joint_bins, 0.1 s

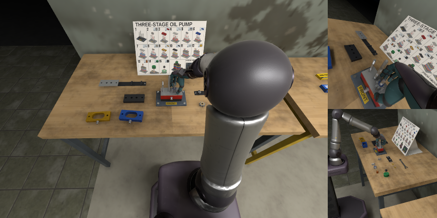R joints -29 17 -36 108 59 48 -70, 505 108 87, -12 18 -97, 83 55 0, 47, tips 15 16 124, 21 78 126, 5 77 126, -12 78 122, -28 79 109. Torso joints 569. Camera 14 155 594, 57 1 -82, 2 -100 0

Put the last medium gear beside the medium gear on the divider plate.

127 126 127 126 124 130 133 125 128 128 128 128 128 128 128 128 128 128 128 128 128 128 128 128
